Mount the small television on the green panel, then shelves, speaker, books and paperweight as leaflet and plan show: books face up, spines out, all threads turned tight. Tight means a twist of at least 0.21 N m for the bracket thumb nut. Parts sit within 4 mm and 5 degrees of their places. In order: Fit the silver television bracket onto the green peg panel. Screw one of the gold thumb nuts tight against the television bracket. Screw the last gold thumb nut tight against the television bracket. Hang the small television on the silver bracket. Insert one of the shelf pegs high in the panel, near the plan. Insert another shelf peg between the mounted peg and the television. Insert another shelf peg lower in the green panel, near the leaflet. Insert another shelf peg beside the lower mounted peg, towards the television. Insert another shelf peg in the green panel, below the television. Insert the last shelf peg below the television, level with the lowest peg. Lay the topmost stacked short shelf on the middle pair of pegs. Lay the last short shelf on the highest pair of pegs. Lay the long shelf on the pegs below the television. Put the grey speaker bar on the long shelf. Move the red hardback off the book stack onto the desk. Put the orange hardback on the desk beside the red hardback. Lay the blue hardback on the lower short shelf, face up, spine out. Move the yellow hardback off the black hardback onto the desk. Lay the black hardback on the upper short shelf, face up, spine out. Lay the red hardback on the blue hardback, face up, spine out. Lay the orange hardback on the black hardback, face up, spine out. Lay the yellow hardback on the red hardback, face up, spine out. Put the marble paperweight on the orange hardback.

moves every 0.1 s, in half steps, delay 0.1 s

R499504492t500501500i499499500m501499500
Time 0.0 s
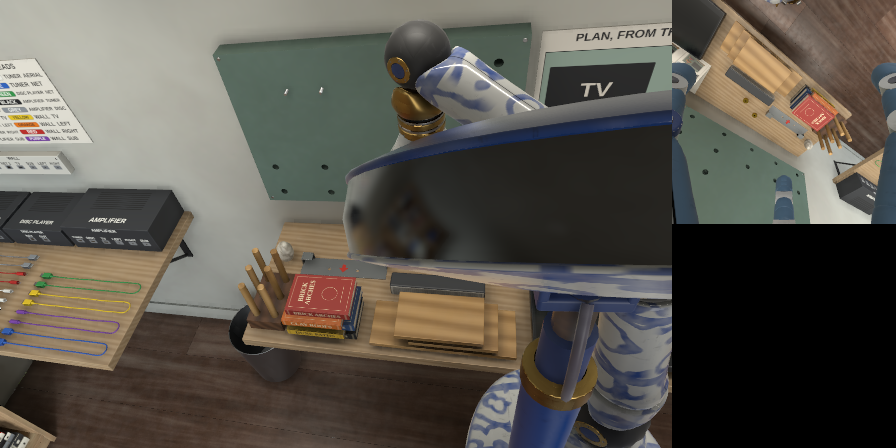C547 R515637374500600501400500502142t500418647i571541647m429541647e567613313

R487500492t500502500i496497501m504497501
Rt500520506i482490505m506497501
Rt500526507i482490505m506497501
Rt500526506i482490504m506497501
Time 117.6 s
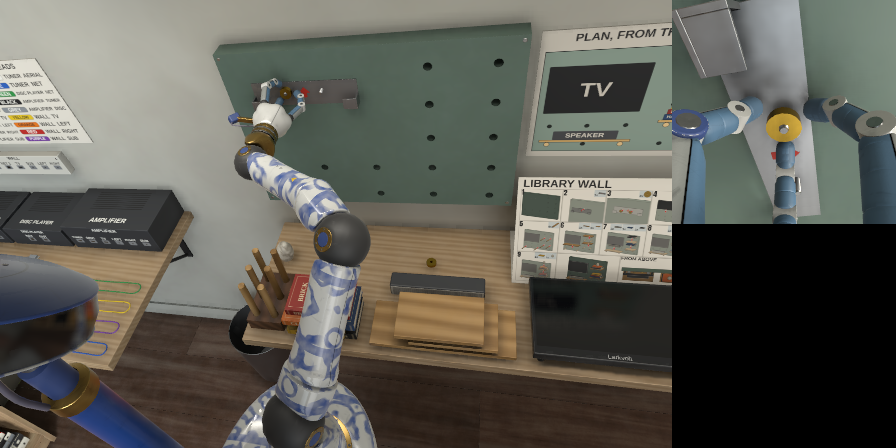C547 R442660505521500598564425486042t500471647i523514646m474516647e478656379

R502502499496500474500i501500500
R502502499490500451500
R502502499484500425500m500499499
R502500499481500410500
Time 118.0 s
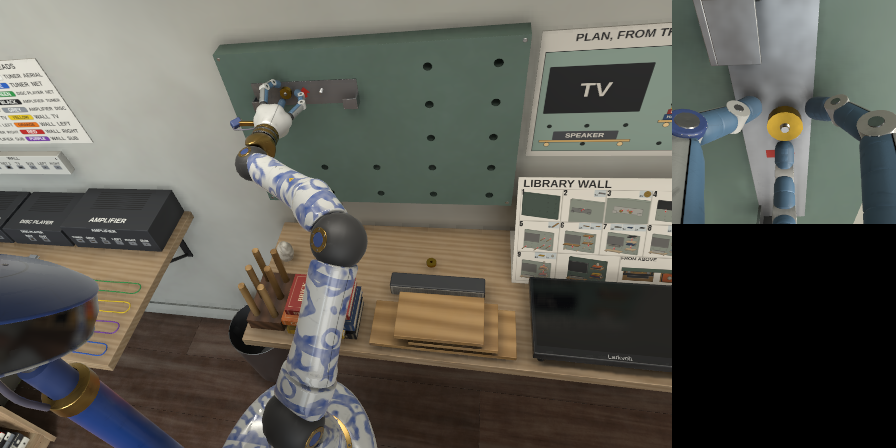C547 R443660505521499598548413489043t500471647i525514646m474515647e477654378

R502500499479502404500
R502500499479502404500
R501498502479502404500e468480485
R503498501479502404500m501500501
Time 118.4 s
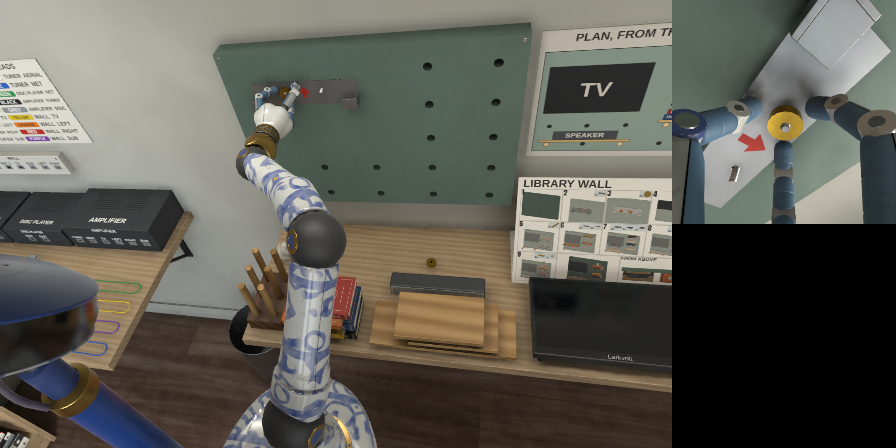C547 R443660505521499598479402504042t500471647i525514646m474514646e468648373

R502500499478500402500
R502500499478500408500
R502498499484502425500
R500498500489502447500
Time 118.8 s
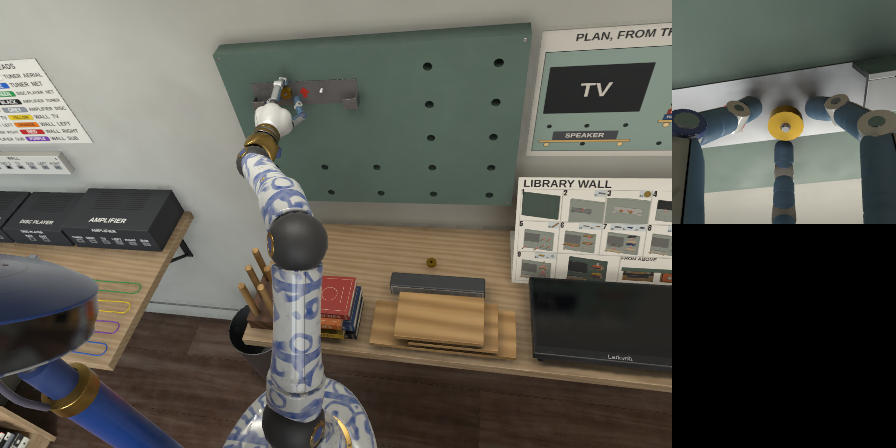C547 R443660505521500598420442517042t500471647i525514646m475514647e462644371

R500500500493500473500
hold
hold
hold
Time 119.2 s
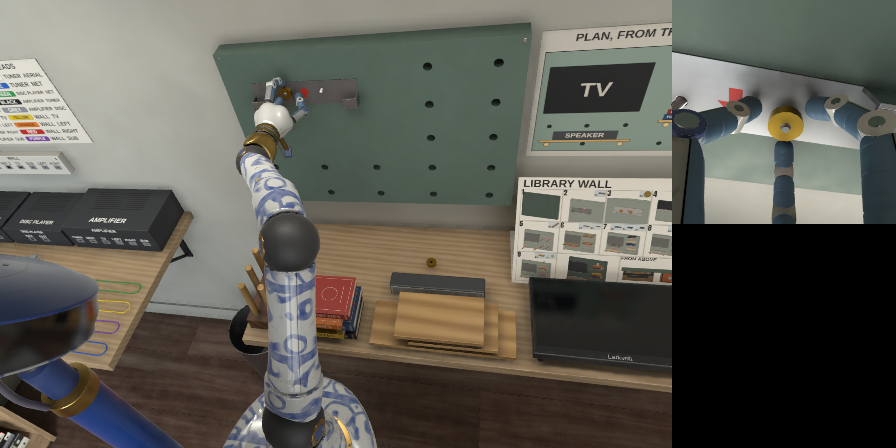C547 R443660505521500598409465520042t500471647i525514646m475514647e460643370

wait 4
Rt500505500i497498501m505497500
Rt500506500
Rt500506500i496498500m505497500
Rt500506500i495497500m501500499
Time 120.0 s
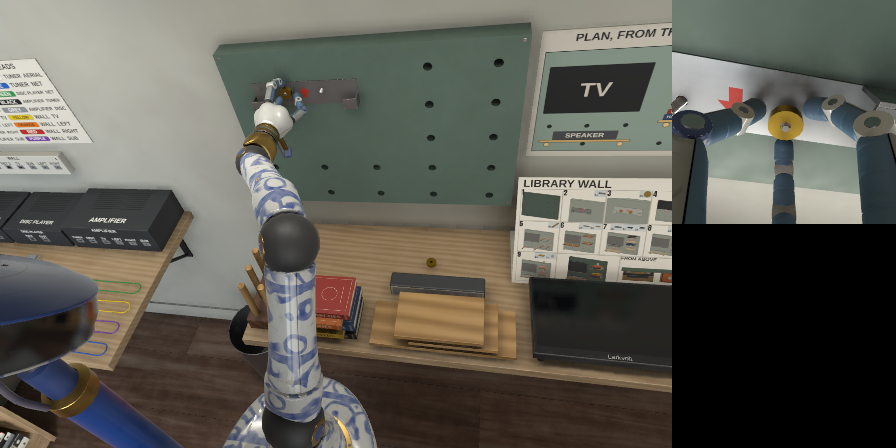C547 R443660505521500598409464520035t500476647i523513647m477513648e460643370

Rt500506500i495497500
Rt500506500i495497500
Rt500503500i499500500
Rt500509496i489493494m512493495
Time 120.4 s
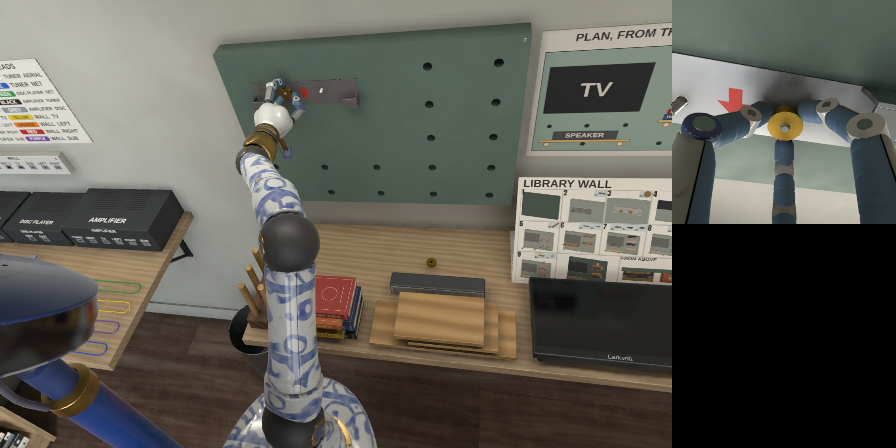C547 R443660505521500598409464520029t500481647i519511648m478513647e460643370

Rt500518490i476486485m524486487
Rt500524485i470482478m529483481
R500498500501500504500t500518490i476486485m521488488
R497500499503500509500
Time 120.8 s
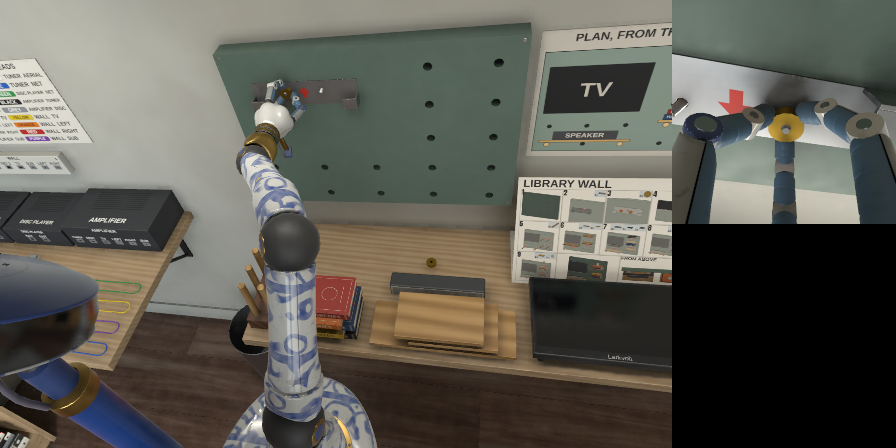C547 R443660506521500598409464520022t500484646i517510646m482511645e460643370

R496500499504500518500t500517491m520487488
R496500499504500524500t500518490i474487485m522486487
R497500499504500526500t500521488i471486482m524483484
R497502499507500527500t500523486i467486478m526481481
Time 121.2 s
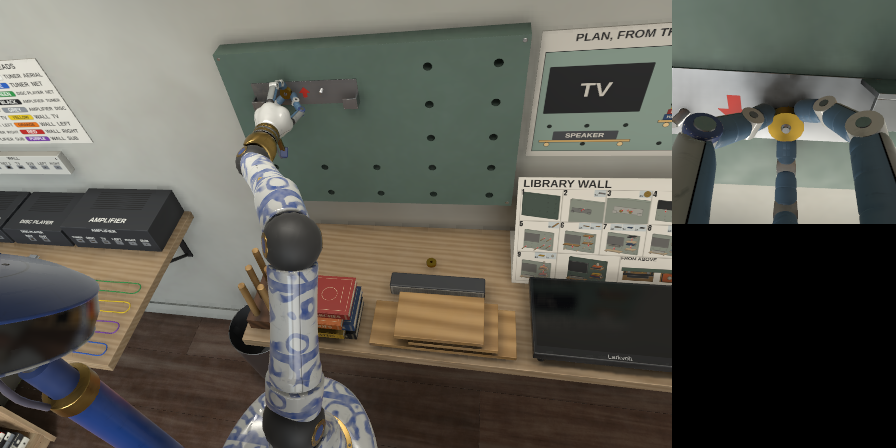C547 R443660505521500598415451519022t500483646i519507646m484513645e460643370

R497502499506500525500t500524485i465487476m526479480
R497502499504500518500m525478480
R496500499502500512500i464490477m524476480e509504503
R496500499502500512500
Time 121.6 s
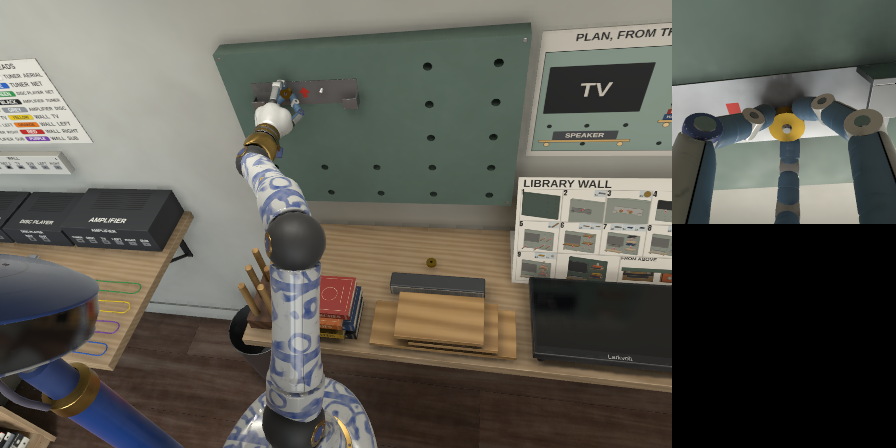C547 R443660506522500598423439517022t500484645i519505646m485515645e462644371

R496500499502498512500i463492477m523474480
R500500500499500498500
Ri462493477m522473480
hold
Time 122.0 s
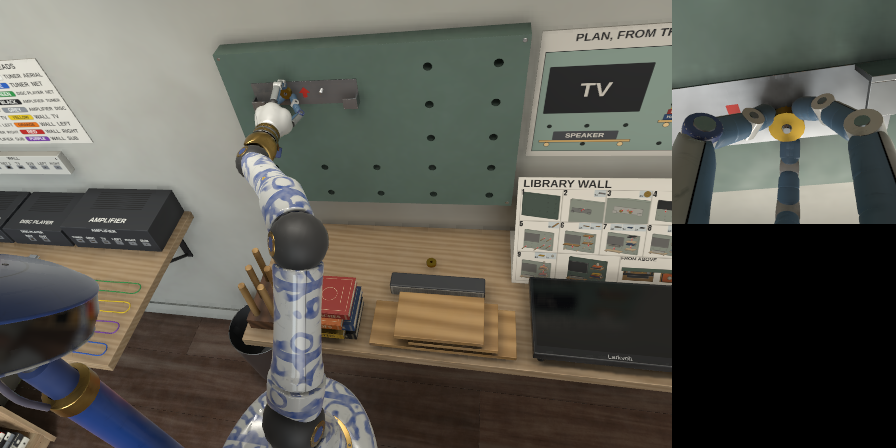C547 R443660506522500598424438517022t500484645i519505646m485515645e463644371

Rt501524486i462494477m522472480
hold
Rt501516492i473494486m517481488
Rt500504498i493499498m504495498
R500498500501500502500t500499500i501500500m500501500
R500500500t500499500m499501500
Rt500499500i501501500m498501500
Rt500498500i501501500m498500500
Rt500491500i505505500m493502500
Rt500490500i505508500m491501501
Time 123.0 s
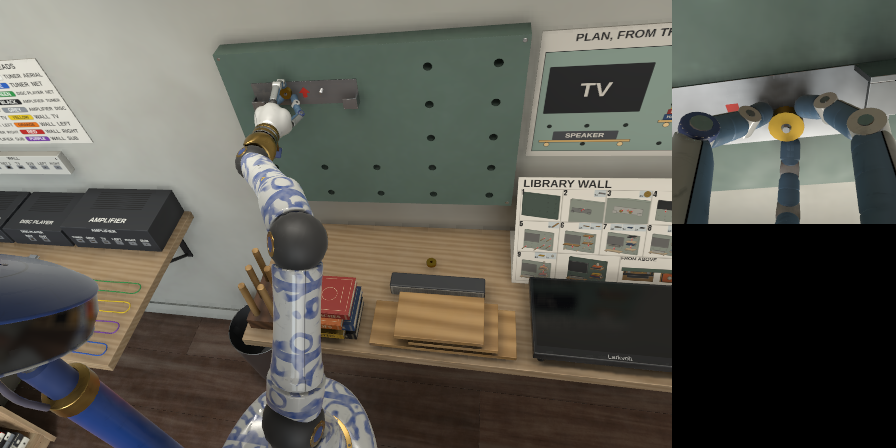C547 R443660505522500598424437517028t500480646i522506646m483517645e463644371

Rt500493500i505508500m492500501
Ri503508500m496498501
Ri502506501m500498501
Ri501505501
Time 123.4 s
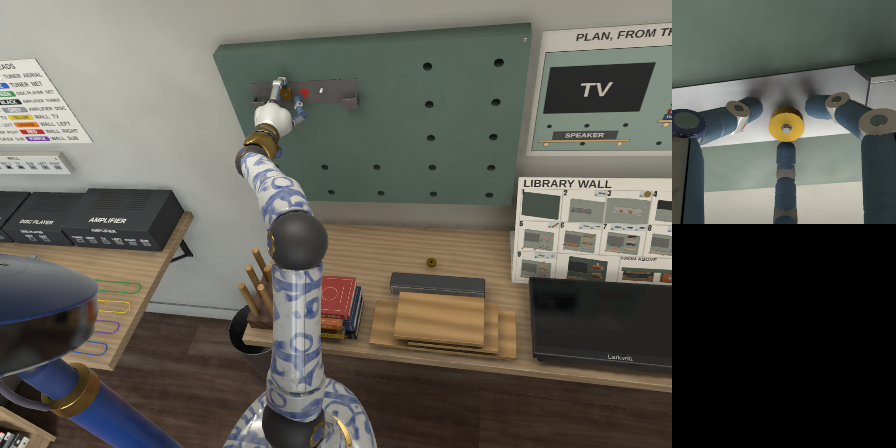C547 R443660505522500598424437517043t500471646i526514646m475517646e463644371

Ri501503501m501499500
Ri500502501m500499500
Ri500500501
R497500492
R494500468i500499501
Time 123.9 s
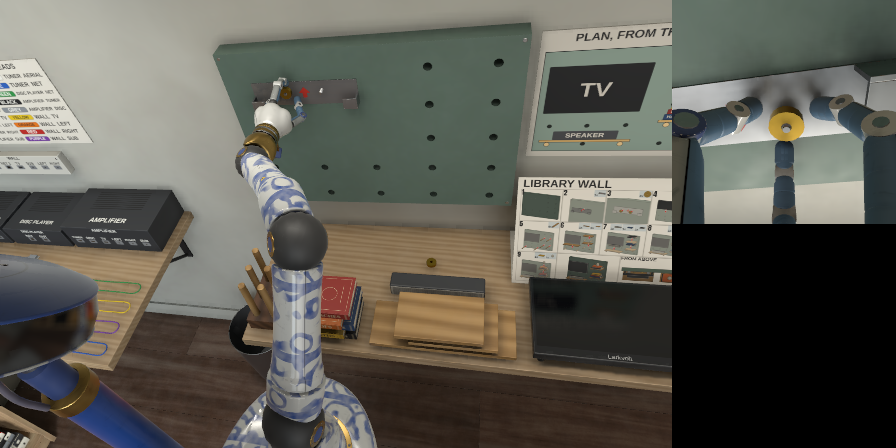C547 R443660505522500598424437517044t500471646i526517647m475515647e463644371

R494504445494500500500i499498500
R506518435473502502500i499497500
R523538437456502506500i499498499
R539560447454500507500
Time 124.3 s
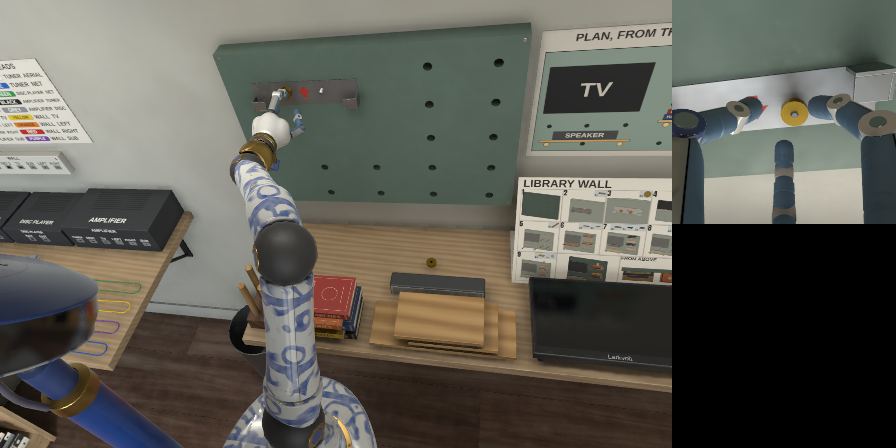C547 R443663494522512597425439525043t500471646i526515647m475515647e460639361

R553574457458498506500
R560582465461498504500
R561584467466500505500
R559586470470500504500e531504498
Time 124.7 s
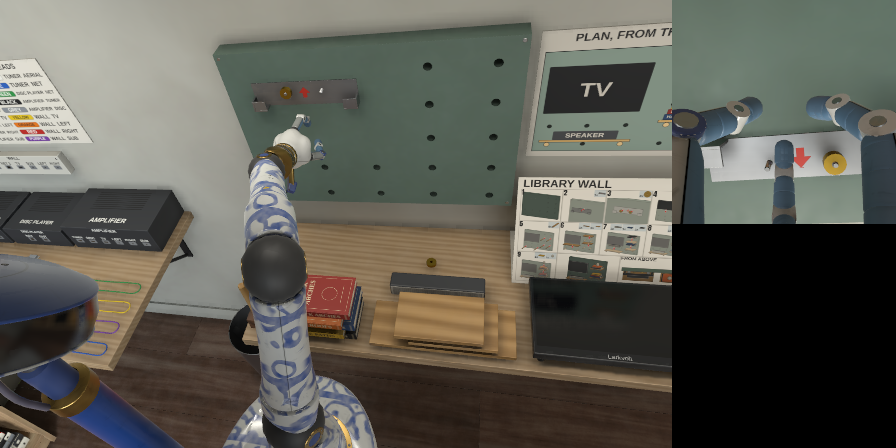C547 R454680484520541589426446541042t500471646i525515646m475515647e458635351

R560588472470498504500
R561586475472498505500
R561586475474500504500
R561586475476500504500
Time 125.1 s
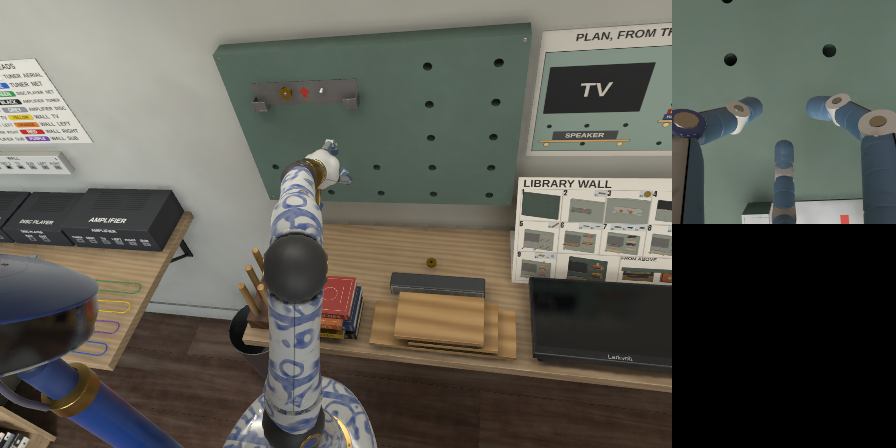C547 R467700478517559579428453550042t500471646i525515646m475515647e465636352

R562588477476498504500e567528518
R561588480476498504500e572536520
R561588480476498504500e570540521
R561586480476498504500
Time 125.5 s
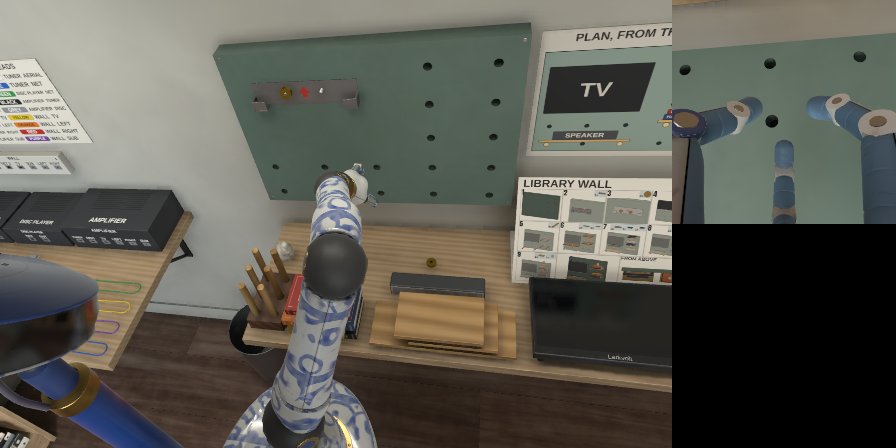C547 R481719473514572568428461557042t500471646i525515646m475515647e478642355

R561586482476500504500
R562588484476498504500
R560590484475498502500
R561588486473498502500
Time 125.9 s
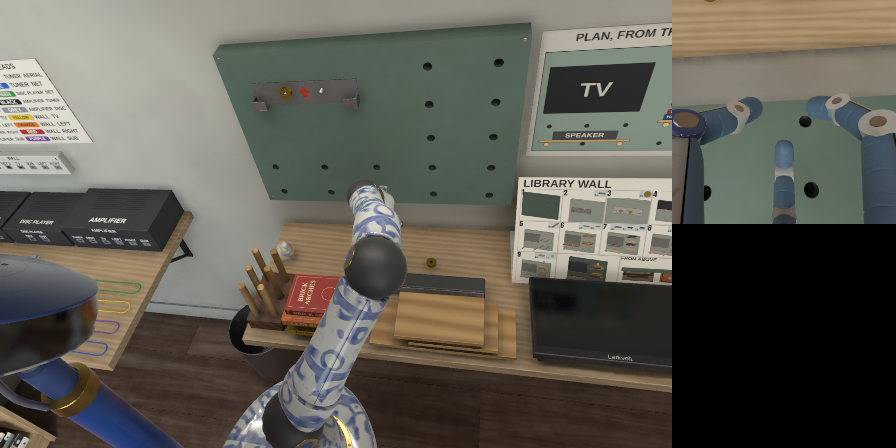C547 R494739469511584554428469562042t500471646i525515646m475515647e492652360

R559588489474498504500e554572530
R560590491474498504500e549578534
R559590493472500505500e537580541
R554588499470498504500e525584549
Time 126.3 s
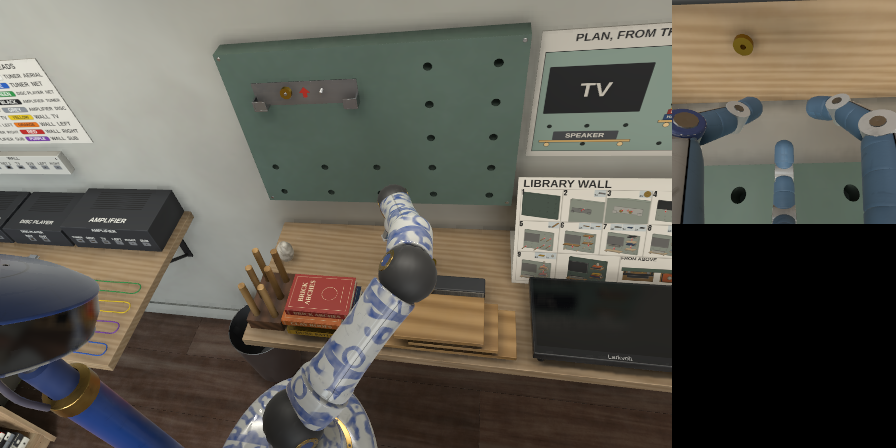C547 R507759466507593536428480566042t500471646i525515646m475515647e504667367

R552584504470498504500e514590556
R545574508470498504500
R536564513470498504500
R525550517472498503500
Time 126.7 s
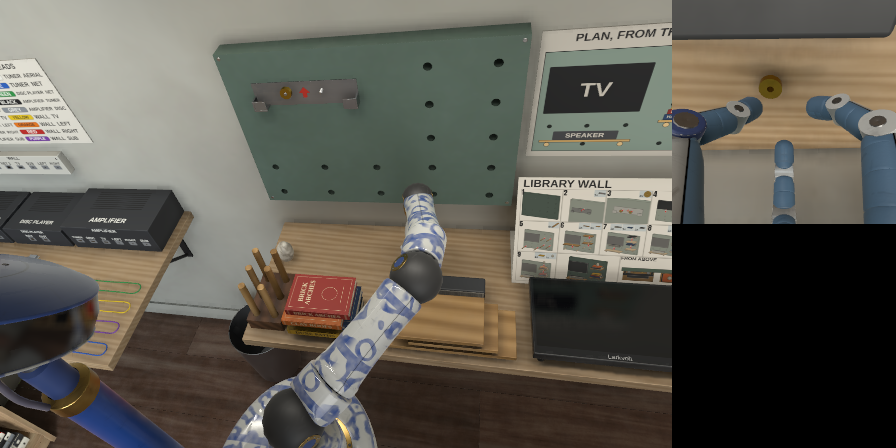C547 R517777466501599513427492568042t500471646i525515646m475515647e508687379

R514534516478498503500
R506516511
R501504504497500497500
hold
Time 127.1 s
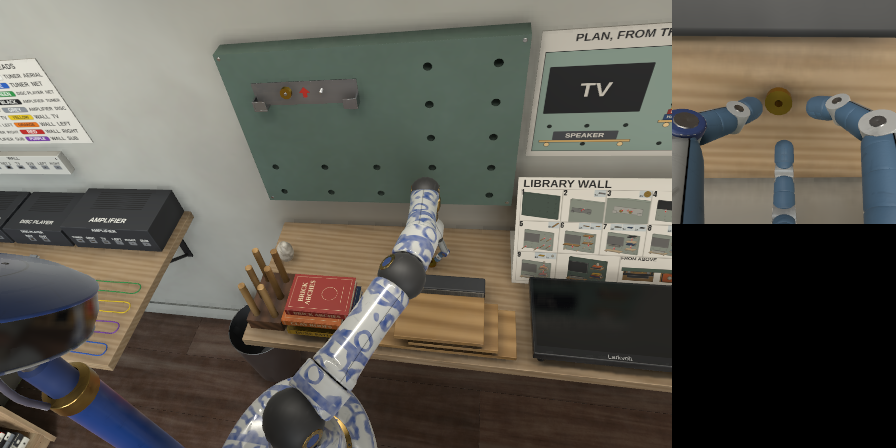C547 R520783468499600500426499567042t500471646i525515646m475515647e501702391

hold
hold
R503516503
R506536506
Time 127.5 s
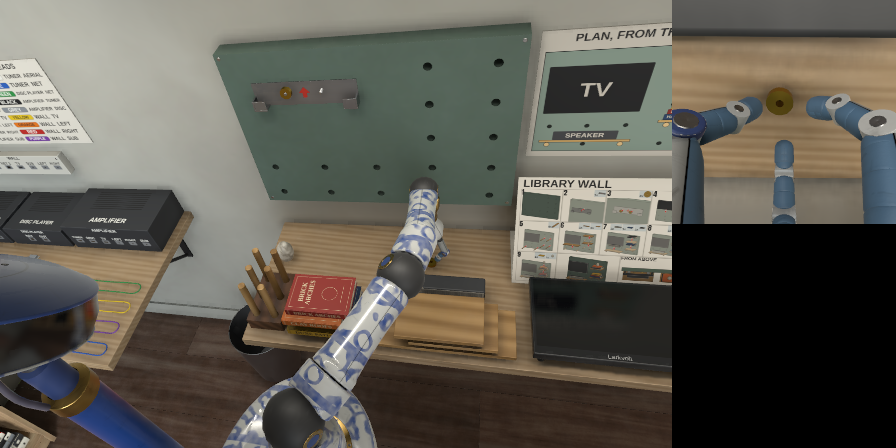C547 R520784468500600500426500567042t500471646i525515646m475515647e500702391

R506540506
R503534503
R501528502
R500524500
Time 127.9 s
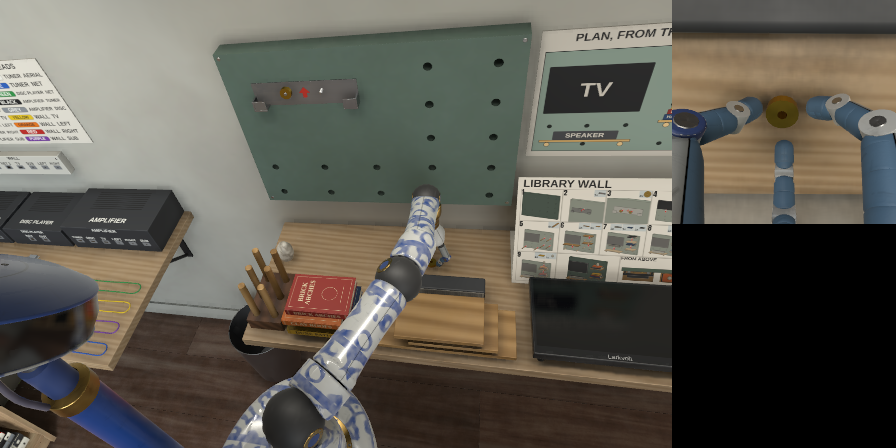C547 R521792469500600500426500567042t500471646i525515646m475515647e499708393

R500516500
hold
hold
hold
Rt500504500i496498500m505497500
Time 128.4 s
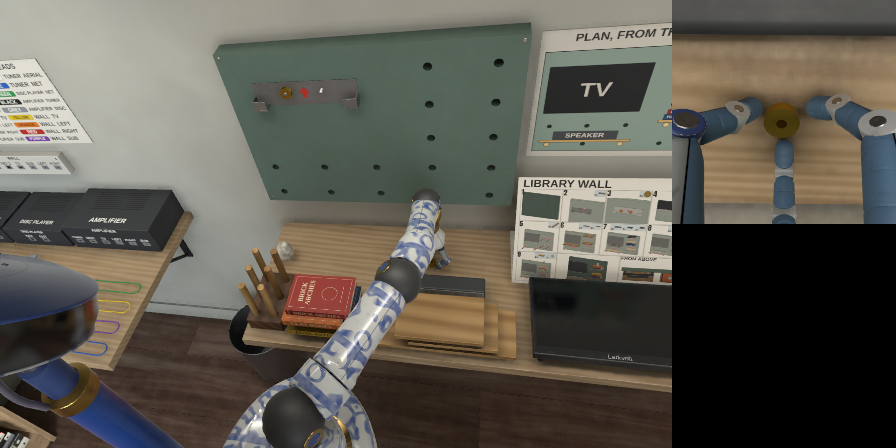C547 R521795469500600500426500567042t500471646i525515646m475515647e498710394

hold
Rt500504500i496498500
Rt500504500i496498500m505497499
Rt500504500i496498500m505497500
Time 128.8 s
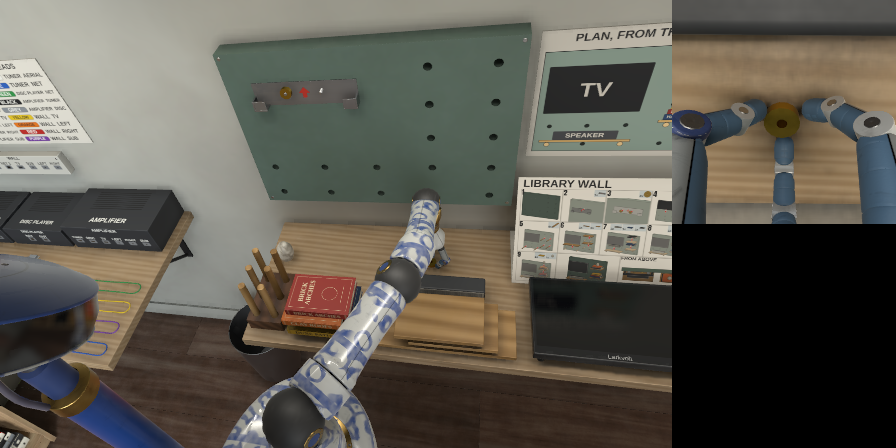C547 R521795469500600500426500567033t500476646i522513646m480512647e498710394

Rt500504500i496498500
Rt500502500i496497500m504498500
Rt500499500i496497500m499500500
Rt500503499i497498499m504497498
Rt500506498i493496497m508495496
Rt500506498i495498497m507496497
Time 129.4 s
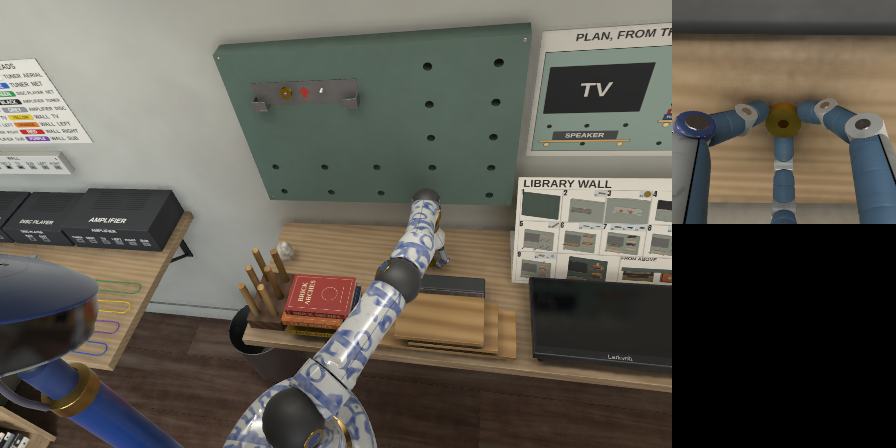C547 R521794469500600500426500567026t500477647i518510647m482510647e498710394

hold
Ri495497497
hold
hold
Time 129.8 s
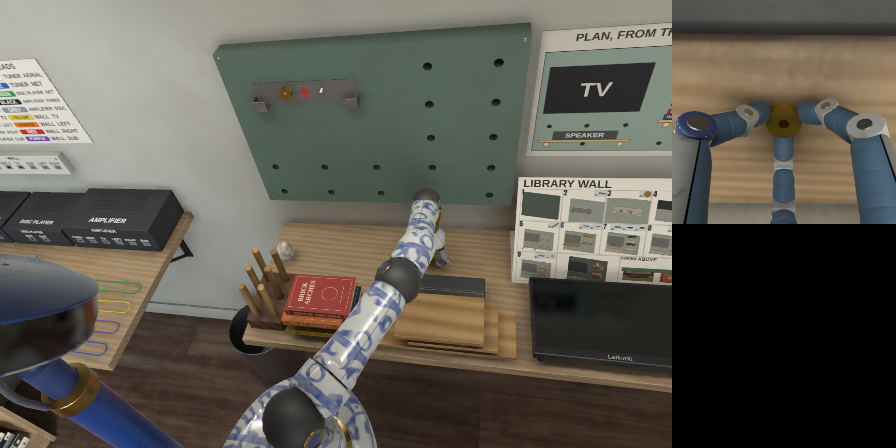C547 R521795469500600500426500567025t500479646i518511646m483509647e498710394

R499488498t500507497i492495496m510495495
R499474496t500508497i491494496m511494495
R499458492
R497448492502498499500i490495495
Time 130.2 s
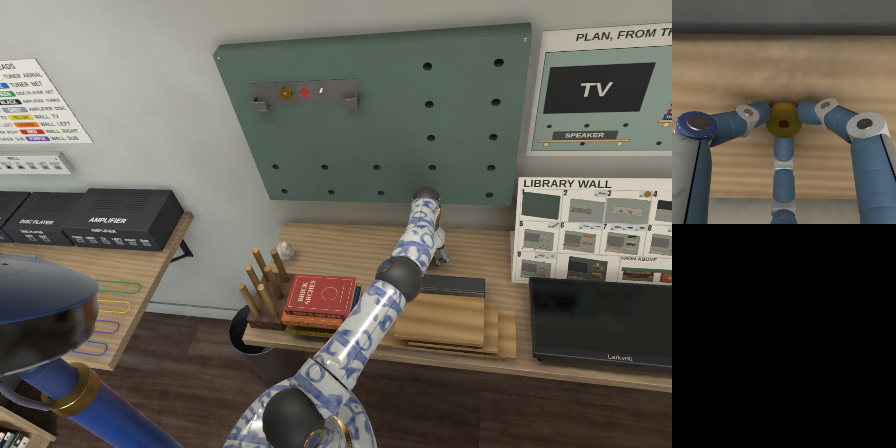C547 R521792469500600500426500567024t500479646i518510646m484509646e499708393

R496440499513486496500e529440461
R489436510527472493500t500508497i489494495
R478424516536462488500t500510496i488493494m512493494
R466410520539458485500t500511495i487492493m514492493
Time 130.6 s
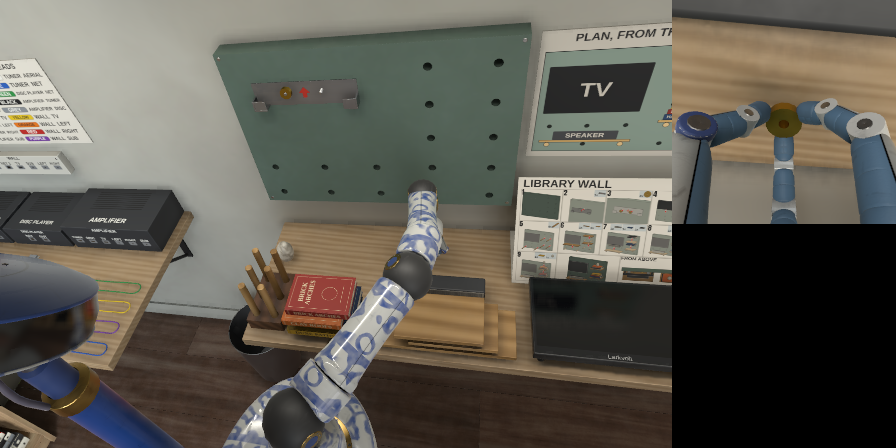C547 R520780470503599511419496559024t500479646i518510646m484509646e505695385

R458404518534462482500i486492493m515492492
R455406517530468484500t500511495e497428453
R454408515528470482500e492436456
R454406515526472483500
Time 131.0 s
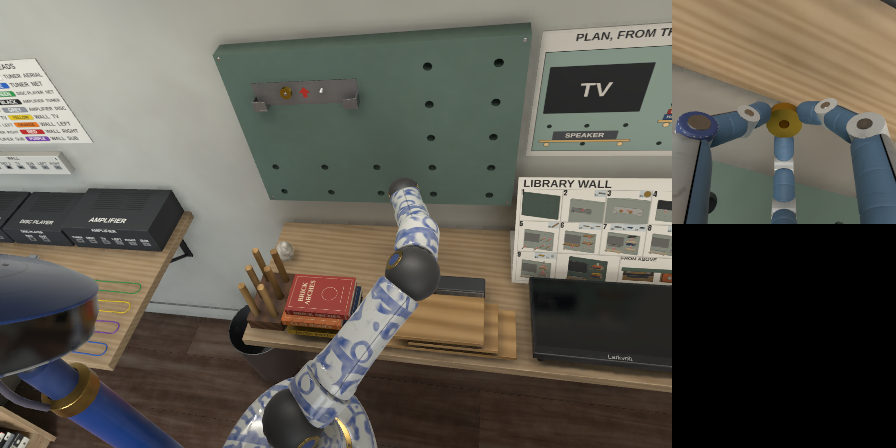C547 R512760475509592538406496533023t500480646i518510646m484509646e506676373

R452406514524476484500
R452408514522478482500
R453408511521480480500t500509496i488493494m512493494
R453410511521480480500t500508497i489494495m510494495e467450471
